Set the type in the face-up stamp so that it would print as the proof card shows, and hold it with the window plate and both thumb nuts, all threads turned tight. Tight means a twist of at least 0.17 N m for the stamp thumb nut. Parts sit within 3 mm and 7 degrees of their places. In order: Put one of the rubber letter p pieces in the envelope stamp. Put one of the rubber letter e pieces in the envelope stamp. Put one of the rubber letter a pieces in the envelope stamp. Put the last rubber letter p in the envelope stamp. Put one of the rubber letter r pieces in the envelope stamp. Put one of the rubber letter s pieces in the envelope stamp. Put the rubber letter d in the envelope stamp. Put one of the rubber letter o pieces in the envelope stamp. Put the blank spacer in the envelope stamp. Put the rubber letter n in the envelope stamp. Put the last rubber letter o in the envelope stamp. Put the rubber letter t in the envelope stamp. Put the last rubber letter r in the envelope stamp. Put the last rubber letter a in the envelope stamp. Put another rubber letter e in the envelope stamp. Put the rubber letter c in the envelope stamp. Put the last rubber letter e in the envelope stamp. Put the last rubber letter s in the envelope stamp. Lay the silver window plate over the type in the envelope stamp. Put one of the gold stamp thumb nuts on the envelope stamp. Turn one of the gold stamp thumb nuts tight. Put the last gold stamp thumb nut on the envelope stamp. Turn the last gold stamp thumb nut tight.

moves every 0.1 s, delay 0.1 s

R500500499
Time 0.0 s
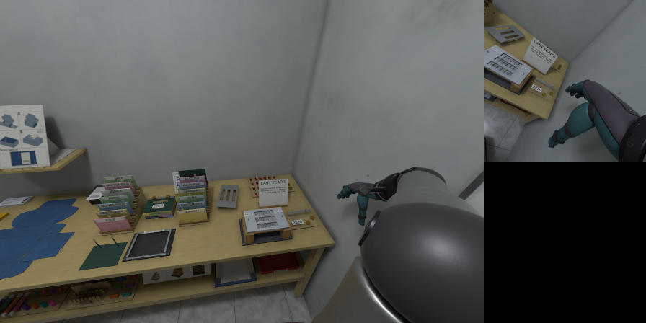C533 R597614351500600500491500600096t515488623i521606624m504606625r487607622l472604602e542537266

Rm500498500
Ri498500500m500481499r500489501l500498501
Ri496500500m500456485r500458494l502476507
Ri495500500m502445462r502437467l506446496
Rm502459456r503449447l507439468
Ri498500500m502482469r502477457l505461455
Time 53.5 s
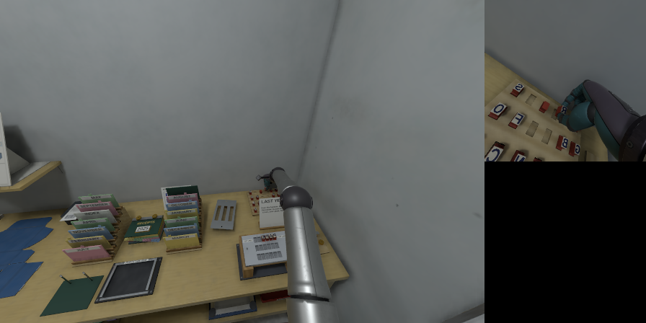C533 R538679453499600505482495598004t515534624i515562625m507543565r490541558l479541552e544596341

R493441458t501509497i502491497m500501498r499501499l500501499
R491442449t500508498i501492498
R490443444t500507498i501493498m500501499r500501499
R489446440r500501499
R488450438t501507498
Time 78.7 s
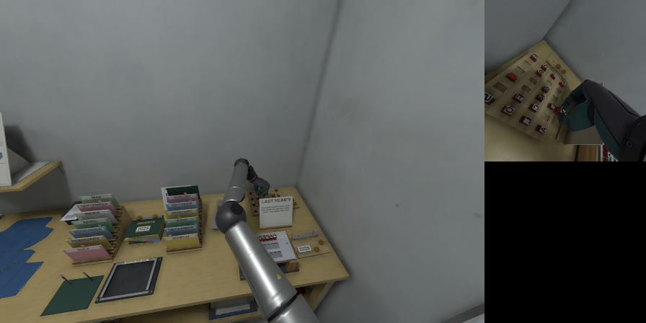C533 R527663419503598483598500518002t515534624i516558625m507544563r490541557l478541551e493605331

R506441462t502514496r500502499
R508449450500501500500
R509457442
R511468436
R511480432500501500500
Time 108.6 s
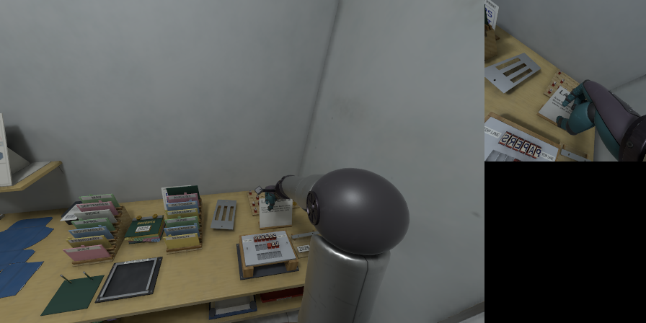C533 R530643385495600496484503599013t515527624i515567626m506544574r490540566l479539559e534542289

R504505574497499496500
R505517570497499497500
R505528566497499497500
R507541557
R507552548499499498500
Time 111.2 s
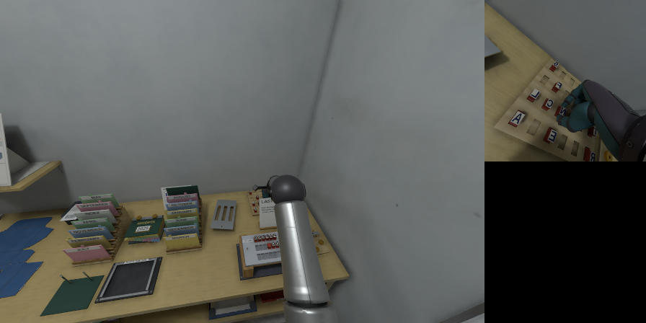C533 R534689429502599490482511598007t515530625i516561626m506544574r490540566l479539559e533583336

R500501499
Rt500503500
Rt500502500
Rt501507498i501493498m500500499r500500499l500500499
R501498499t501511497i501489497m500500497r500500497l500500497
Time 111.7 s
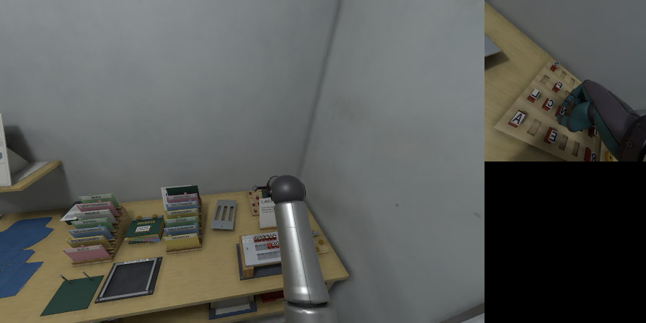C533 R534689429502599490482511598006t515531625i516561625m506544574r490540566l479539559e533583336

R501487499t501512496i501489496
R500474498m500500497r500500497l501500497
R499459496t501510497i502490497m500500497r500500497l501501498
R498448492t501511497i502489497m500500497l501501498
R496441484t501513496i502487496m500500497r500500497l500500498
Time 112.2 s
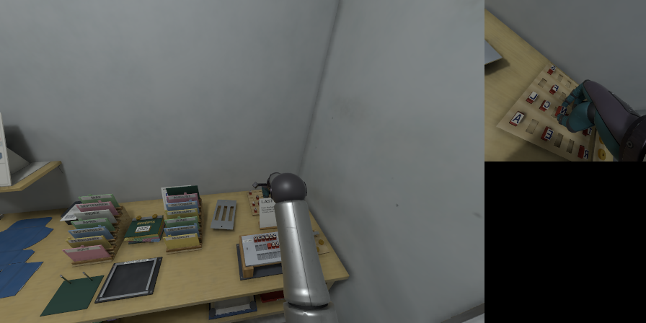C533 R534680428502599490482510598005t515532624i516561625m506544569r490540561l479540555e533577333

R495436477m500500497l500500498
R493434471t501512496i501488496m500500497r500501497l500500498
R491433467t501510497i502490497m500500497l500501498
R491436463m500500497r500501498e488457455
R491440457i502491497m500500497r499501498l500501499
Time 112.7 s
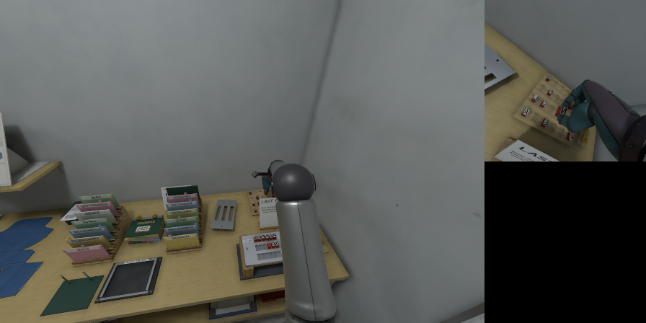C533 R531655418502599490482510598005t515532624i516561625m506545565r490541558l479541552e530560318

R491448449t501509498i501491497l500501499
R491457442r500501499
R492470435499501500500r500502499
R492483430
R493496427t501508498i501492498
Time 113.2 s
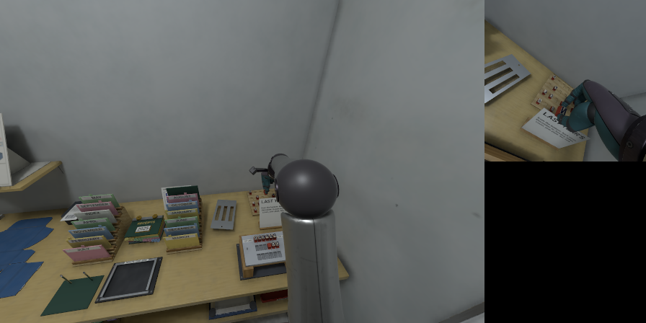C533 R528639397502599490483510598006t515532624i516561625m506545563r490543556l478542551e528546296

R494506426
R495515427t501507498i501493498
R495523429500501500500t501506498i501494498m500500501r500500501
R496531433t501505499i501495499m500500502r500499502l500499501
R496538436t501504499m500500503l501499502
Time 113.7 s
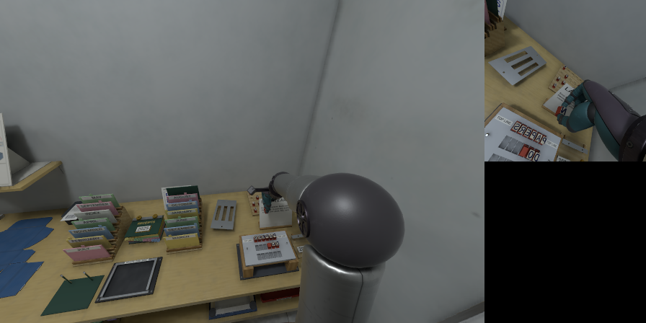C533 R526645369502599490484510598006t515532624i516561625m506544564r490543557l478542551e532539277

R497542439t501507498i501493498m500500502
R497543443t500506499
R498541457t500504499i500495498
R499535472m500500501r500500501
R501524486i500496499r500499501l500500501
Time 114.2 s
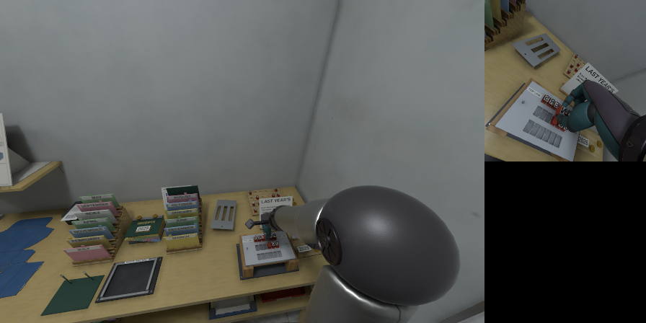C533 R525661350502599490484510598006t515531624i516561625m506544566r490542558l479541553e535538274

R501514493t501507498i501494498
Rt501509497i501491497m500500499r500500499l500500499
Rm500500498r500501498
Rt501511497i502489497l500501498
Rt501513496i502487496m500501498r500501498
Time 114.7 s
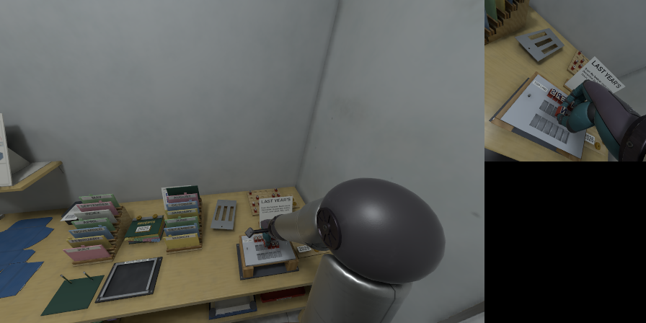C533 R525664349502599490484510598005t515532624i516561625m507544565r490542557l478541552e536538276

hold
hold
R500502499502500501500t501512497i502488496m500500499
R501504499504500501500t501511497
R502507498505500501500i502489496
R502506498506501500500t501510497i502490497
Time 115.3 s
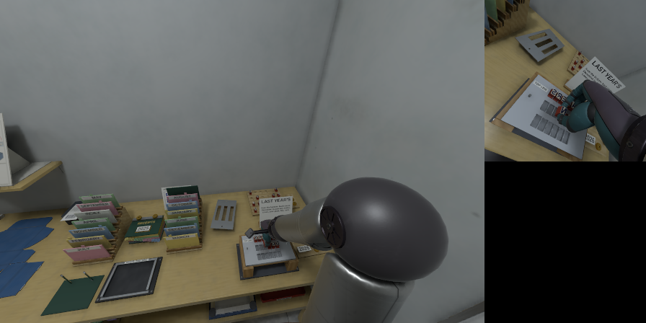C533 R525665349501600492484508598005t515532624i516560625m507545563r490543556l478542551e540539278

R501507498t501509497e530504509
R500507499e525505510
R500507500502500501500t501509498e520505511
R500507500t501510498i501489497e514504510
R500507499t501511497i501489496e510504510
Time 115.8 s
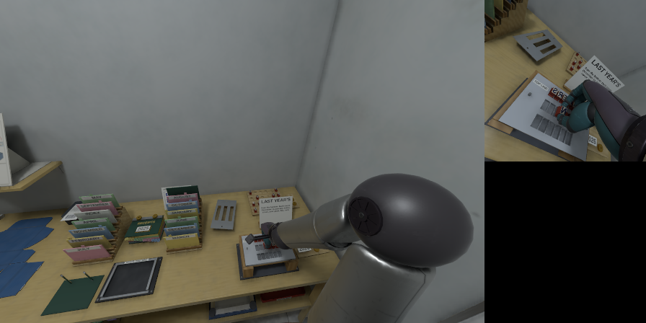C533 R526668349501600497485504599006t515532624i516560625m507545563r490543556l478542551e549540281

R500506499t501510497i501490497e508504509
R500506499t501508498i501492498e507503508
R500505499t501506498i501494498e506503507
Ri501494498m500500501e504502505
R500502499t501504499i501495499m500499502r500499501l501499501
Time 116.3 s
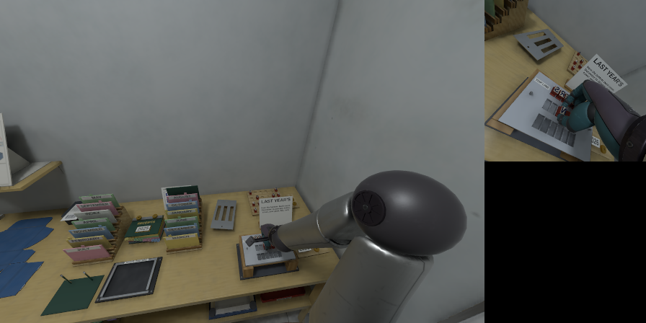C533 R525671349501600497485503599006t515532624i516561625m507545563r490543556l478542551e551541284

Rt501505499i501494499m500499503r500499502l501499502
Rt501510498i502490497m500500501l500500501
Rt500509498i501491497r499501500l500501500
Rt500506499i500494498m500501499
Rt500504499i500496499
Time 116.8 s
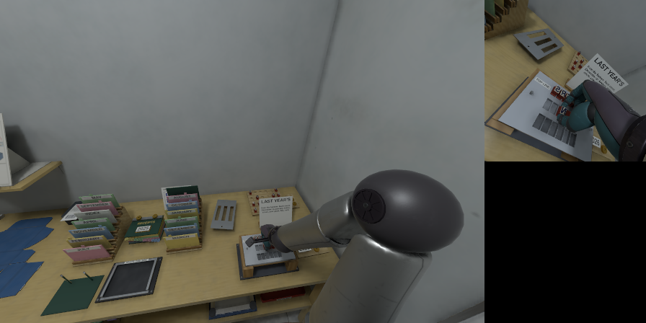C533 R525671349501600497485503599006t515532624i516561625m507545564r490542558l478542552e552542285

Rt500503499m500499502r500499501l501499501
Ri500497499m500499503r500499502l501499502
Rt500502499i500498499m500499504r500499503l501499503
Rm500500504r500499503l500499503
R501500500t501505499i501495499
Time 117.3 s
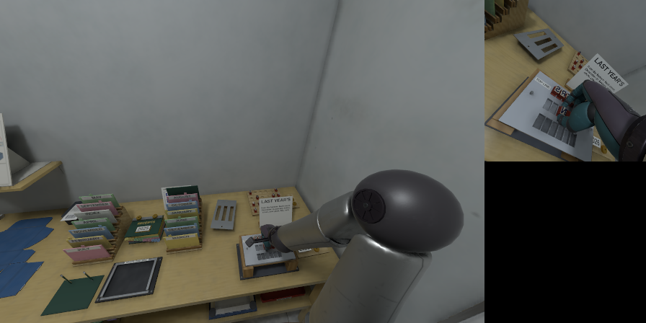C533 R525671349501600497485503599006t515531624i515561625m507544568r490541561l479540555e552542285

Rt501509498i502491497m499500500r500500499l500500499
Rt501514496i502486495m500500497r500501498l501501498
Rt501513497i502487496r500501497
Rm500500497r500501497l500501498
R500500499i502488496m500500497l500500498
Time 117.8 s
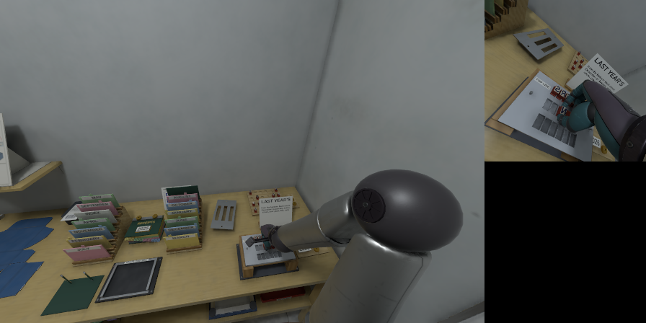C533 R525671349501600497485503599005t515532624i516560625m507544566r490542559l479541553e552542285

Rt501510497i501491497r500501498l500501498
Rt501506498i501494498m500500499r500500499l500500499
Rt500501500i500499500m500500501r500500501l500500501
Rt500498500i500501500m500500502
Rt500496500i500503500
Rt500496500i500504500
hold
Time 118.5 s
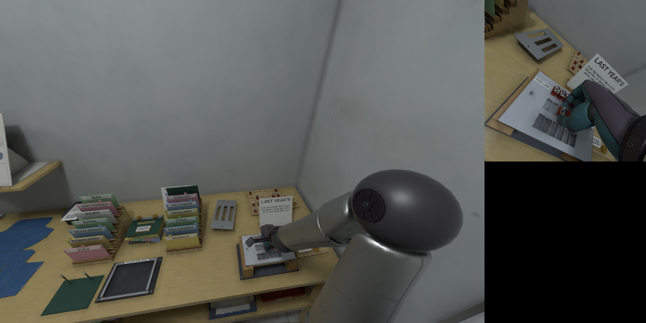C533 R525671349501600497485503599009t515529624i516562625m507544566r490542558l478541553e552542285

Rt500498500i500504500
Ri500504500
hold
Ri499505501
R501495500
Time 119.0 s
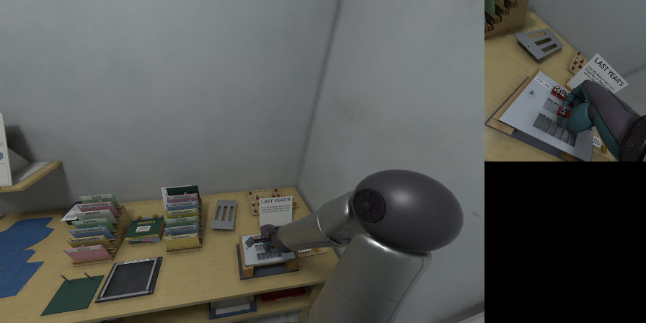C533 R525671349500600497485503599012t514527624i516564625m507544566r490542558l478541553e552542285

R501484500499500500500i499505501
R502475502
R501472506i500501500m500500502r500499502l500500501
R501474510i500498500m500499505r500498504l500500502
R501477514m500500505r500499504l501498505
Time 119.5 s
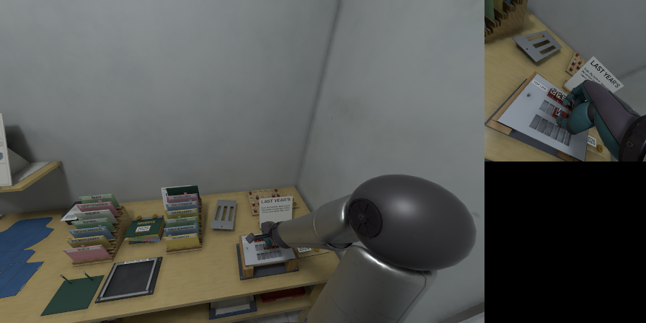C533 R526665350501600496485504599015t514527624i515569626m507544567r490542559l478541554e543538277

R502479515m500500505r500499505
R502479516m500500502r500499503l500500502
R504474526m499500502r500500502l500500502
R506467540m499500502r500500502
R509464554
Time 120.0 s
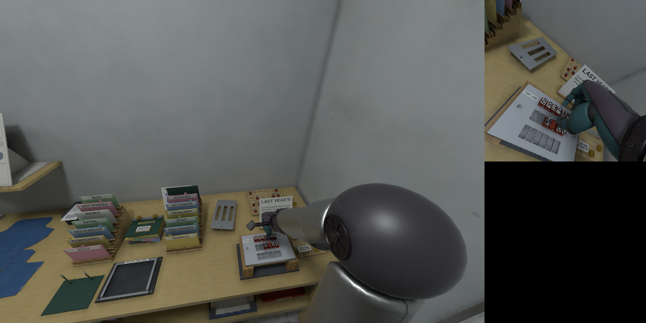C533 R526656357500600496484504599014t514527624i515567626m506543573r490540565l478540558e535538273

R511465563499500499500
R512470568
R513475571498499499500
R514483573
R514489574498499500500
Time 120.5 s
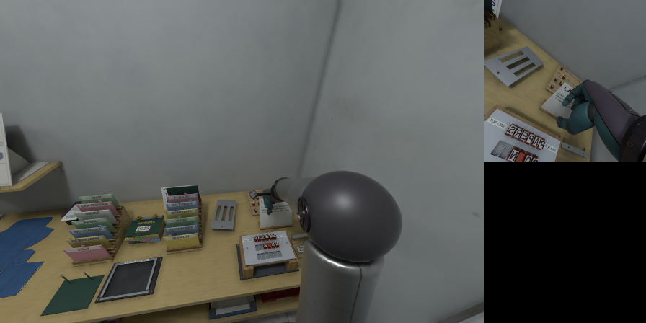C533 R529644382501600494484506599014t514527624i515567626m506543574r490540566l478539559e531542287

R515498574498499500500
R516506573
R518518569499499500500
R519529564499499500500
R519543555
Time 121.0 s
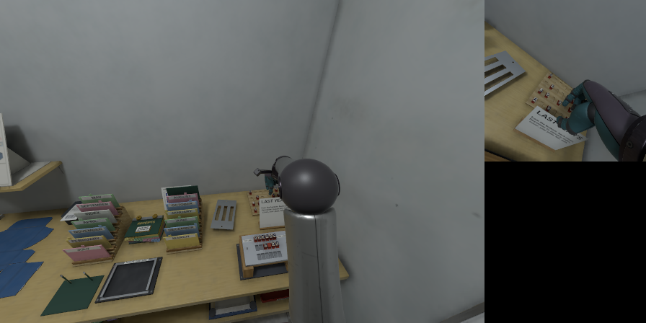C533 R535645410502600491483509598014t514527624i515567626m506543574r490540566l478539559e531554311

R518553546499500500500
R518561537
R517565531
R514564524
R511560517
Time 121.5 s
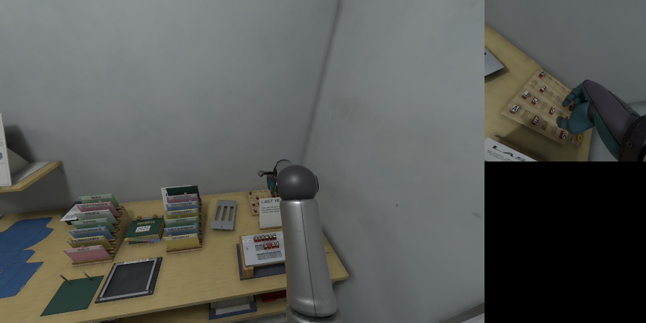C533 R541667426502599489483511598014t514527624i515567626m506543574r490540566l478539559e536573329

R507551510e507534522
R504541505e504527516
R502527502
hold
hold
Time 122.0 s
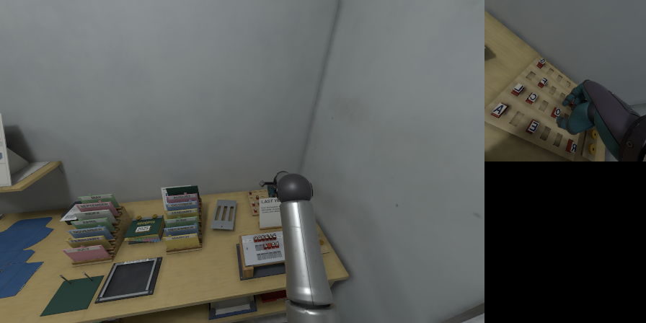C533 R543684430502599490483511598014t514527624i515567626m506543574r490540566l478539559e538582336

hold
hold
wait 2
R500504498
R499508498
R499511498
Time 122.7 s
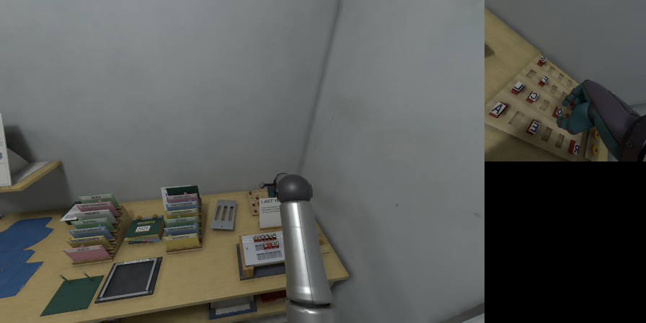C533 R543686430502599490483510598014t514527624i515567626m506543574r490540566l478539559e538583336

R500511498t500505500i500494500
R500509499
R501506499t500505500
Rt501504499i501495498r500500499
Rt501508498i501491497m500500497r500500497l501500498
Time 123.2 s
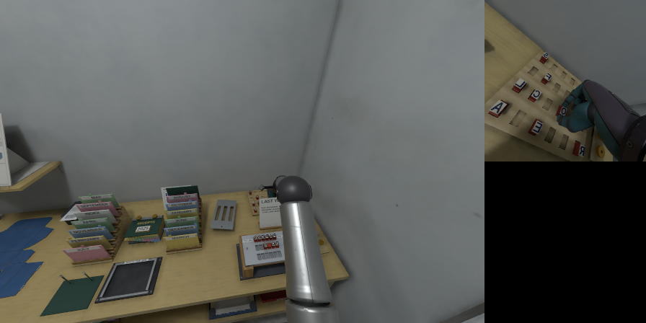C533 R543689430502599490483510598007t515531625i516561626m506543574r490540566l478539559e538584337

Rt501510497i501489497
Rt501512496i501488496m500500497r500500497l501500497
Rt501513496i502488496m500500497r500500497
Rt501511497i502490497m500500497r500500497l500500498
R500497499t501510497m500500497r500500497l500500498
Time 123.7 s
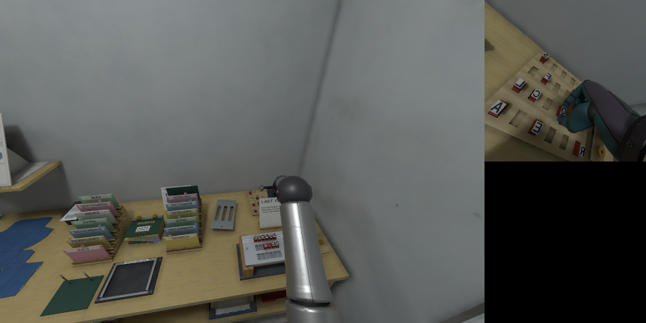C533 R543689430502599490483510598005t515532624i516560625m506544570r490540561l479540556e538585337

R500487499i501491497m500500497r500500497l500501498
R500474498t501509498i501492497m500500497l500501498
R498458495t501508498m500500497r500501497l500501498
R497448490t501507498i501492498m500500497l500501498
R493440483t501509498i501491498m500500497l500501498
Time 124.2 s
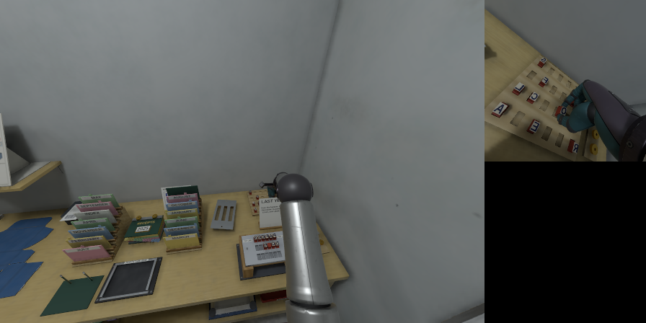C533 R543679429502599490483510598006t515532624i516560625m506544565r490541557l478541552e537578333

R489436476t501510497i501490497m500501498r500501499
R486434470t501509498
R485434466t500507498i501493497r499502499
R484436461t501505499i501495499r499501500e483456455
R483441455t501505499i501496499m500500502r500500501l500500501
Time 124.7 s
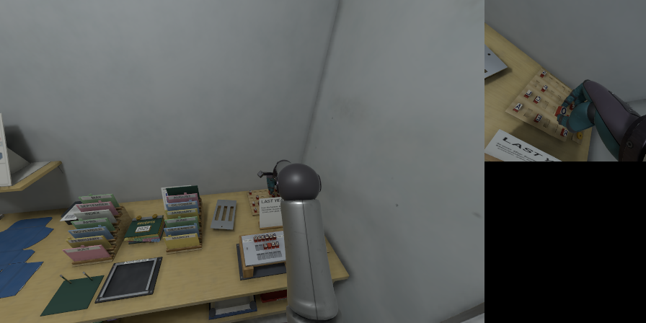C533 R538655419502600491483510598006t515532624i516561625m506545563r490542556l478542551e533561319

R482449447t501507498i501493498
R482459440499501500500m500500501r500500501
R482472434t500505498i500494498
R482484430t500505499m500500501l501499501
R482496428t500507498i501493498
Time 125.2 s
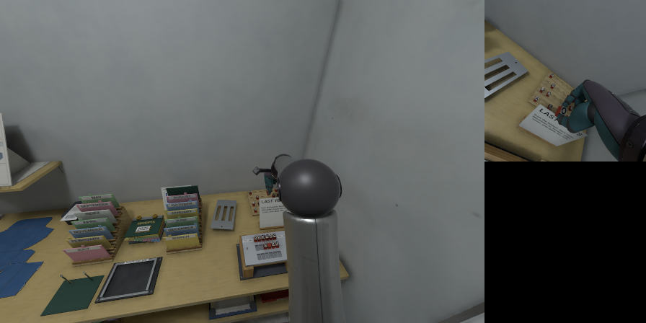C533 R531640397502599490484510598006t515531624i515561625m506545565r490542558l478541552e529546297

R483506427t501511497i502489496m500500499l501500500
R483516428t501512497r500501499l500501499
R485523429
R486531432500501500500t502513496i502488496m500500499r500501498l500500499
R487537435l500500499
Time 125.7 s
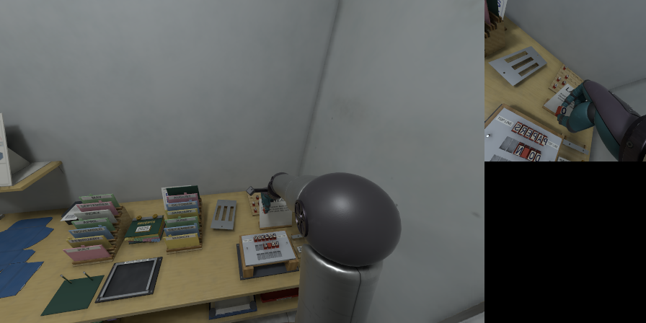C533 R525646370502599490484510598005t515532624i516560625m506545564r490543557l478542552e531539277

R488541437
R490543442t501511497
R493541455
R496536470
R499524485i501489497
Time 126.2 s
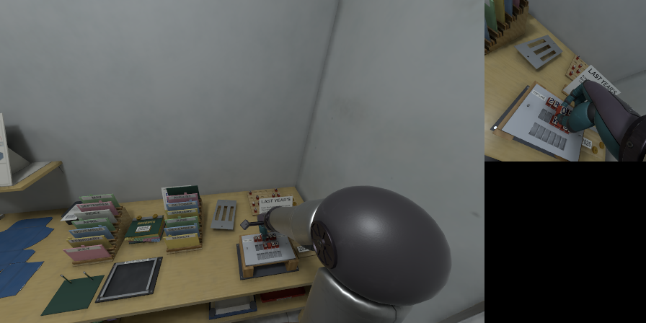C533 R521661350502600490485510598005t515532624i516560625m506545563r490543556l478542551e533538274

R500513493t501511497
Rt501510497
Rt501509498i501490497
Rt501507498i501492497
Rt501505499i501494498r500500501
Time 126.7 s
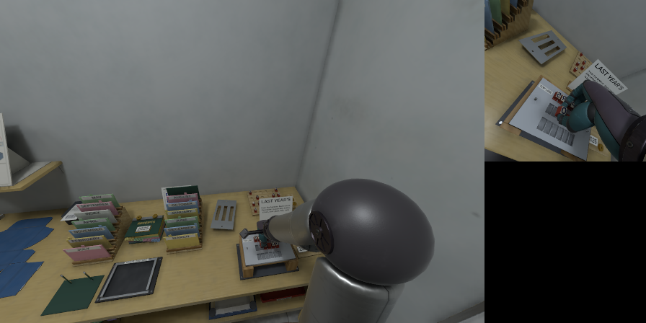C533 R521665348502599490485510598006t515532624i515560625m506545563r490543556l478542551e533538276

Rt501504499i501495499m500500501l501500501
Rt501506499i501494499m500500502r500499502l501499502
Rt501507498i501493498
Rt501505499i501494498
Rt500504499i500495499m500500501
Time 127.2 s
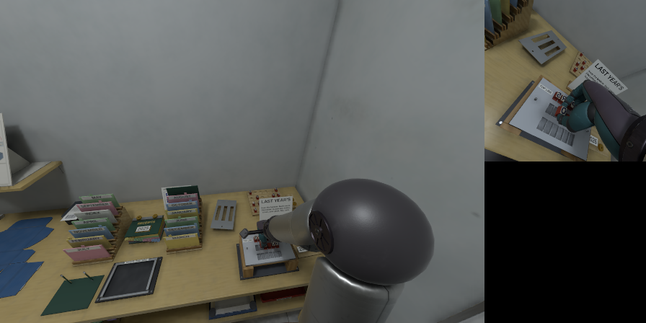C533 R521665348502599490485510598006t515532624i516561626m506544565r490542558l479541553e533538276

Rt500503499i500497499m500500502r500500501l500500501
R501501499m500499503r500499502l500500502
R501505499503500501500t500502499r500499503l500499502
R501508499506501501500t500503499i501496499m500500503
R501509499507501501500t500507498i501492498m500500501r499500500
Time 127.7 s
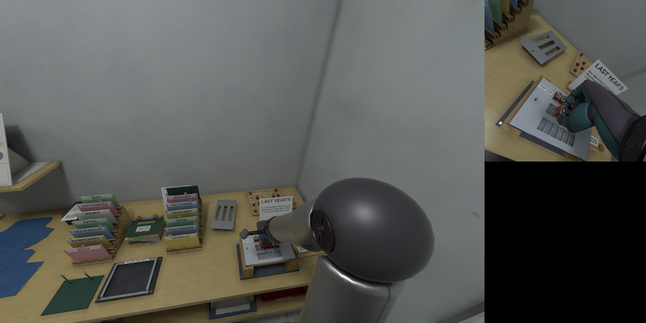C533 R521666348501600492485508599006t515531624i515561625m506543568r490541561l478540555e536539277

R501508499t501511497i502489496m500501498r500501498l500501498
R500508500t501513497i502488496m500500497l501501498
R500508500m500500497r500501497l501501498
R500508499t502513496m500500497l500501498
R501506499t501511497i501489497r500501498
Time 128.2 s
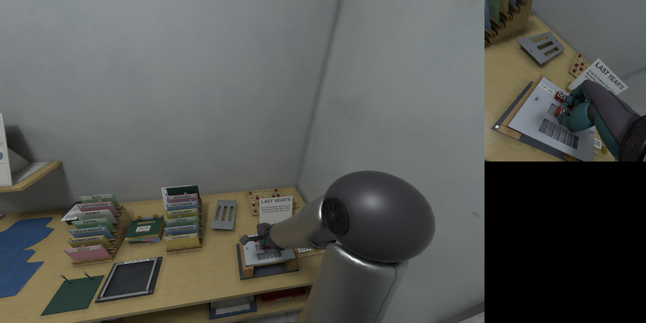C533 R521669348501600497485504599005t515532624i516560625m507544565r490542558l479541552e540540282

R501505499t501509497i501491497m500501498r500501498
R501505499t501507498i501492498l500500499
Rt501505499i501494498
Rm500500501r500500501l501500500
R500501499t501505499i501495499l501500501
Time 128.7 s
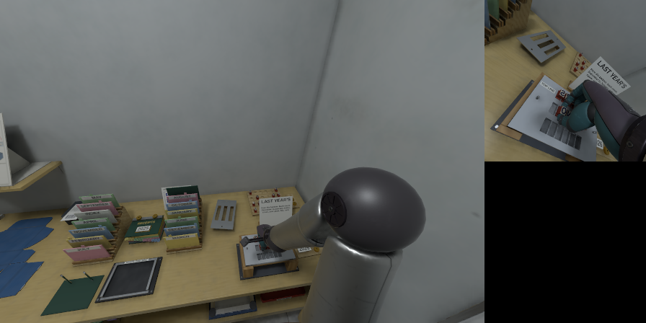C533 R521671348501600497485504599006t515531624i516560625m507545563r490543556l478542551e541540284

Rm500499502r500499502l501499502
hold
Rt500504499i500496499m500500502r500499501
Rt500503499i500497499m500500502r500499502l500500501
Rt500502499i500498499m500500503l500500502
hold
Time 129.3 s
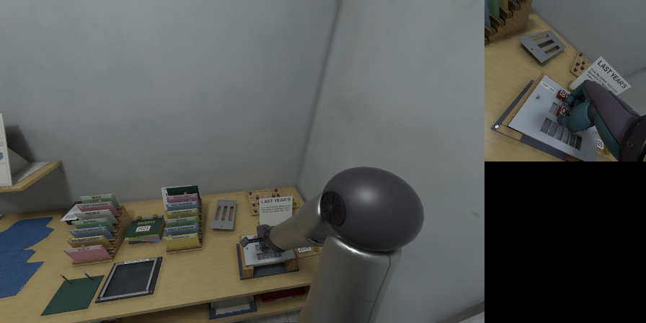C533 R521671348501600497485504599006t515531624i516561626m507544567r490541560l479541554e541540285

Rt500501500i500499500m500500501l500499500
Rt500500501i500500501m500500498r500500499l500500499
Rt500498500i500502500
Rt500496500i500504500
Rt500496500i499505500
Rt500498500i499504500
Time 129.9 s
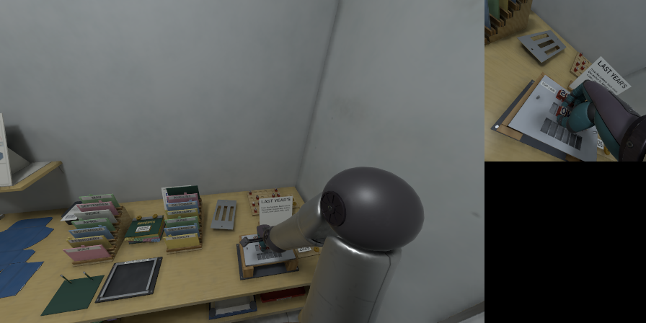C533 R521671348501600496485504599010t515528624i516563626m507544566r490541559l478541553e541540285

Ri499505500
hold
Ri499505500
Ri499506501
R501491501
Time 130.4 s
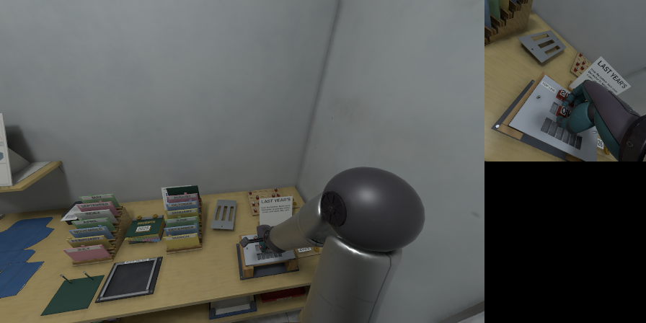C533 R521671348501600497485503599012t515527624i515564625m507544566r490541559l478541553e541540285

R502480501i499506501
R504467509i500505501
R507459519i500501500m500500502r500500502l500500501
R511456533i500498500l500500502
R516457546i500497499m500500506
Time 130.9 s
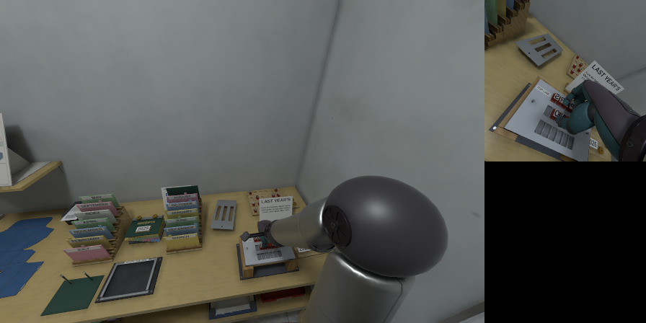C533 R522662351501600497485504599015t515527624i515570626m507544567r490541560l478540554e536538274

R520461555499500500500r500500502l500500502
R522464560m499500505
R524469562r500500502l500500502
R525473564499500500500r500500502
R526479566499499500500m500500501l500500502
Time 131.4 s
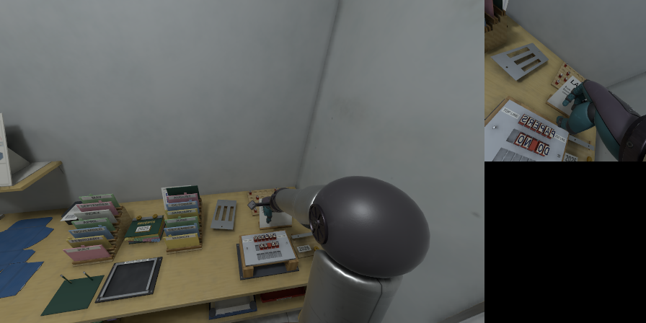C533 R529648373501600495485505599013t515527624i515567625m506543573r490541563l478540557e534540281

R526484567499499500500m500500501r500500502
R527491568499499500500r500499502l501499502
R528497568499499500500
R529505567499499500500l501499501
R530512565499499500500e510536559
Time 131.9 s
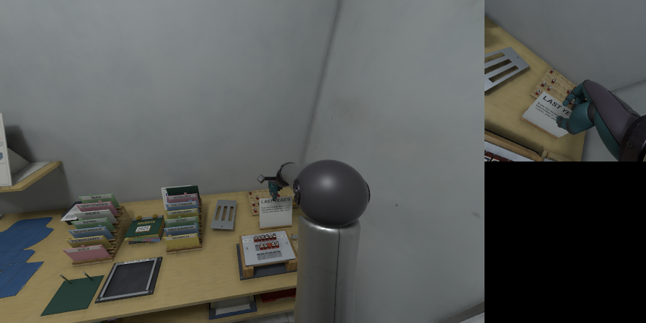C533 R539643399501600493484507598013t515527624i515567625m506543574r490540566l479539560e535548302

R532522561e512541558
R532531555500499500500
R533542548
R532550540500500500500
R531556534
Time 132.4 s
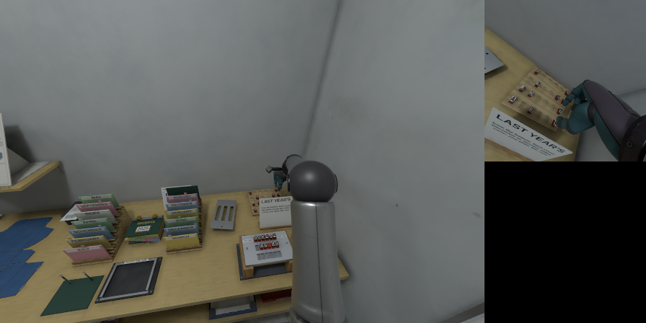C533 R550654421501600491483509598013t515527624i515567625m506543574r490540566l479539560e541564323

R529559529
R525558523
R520555517
R513548511
R508540505
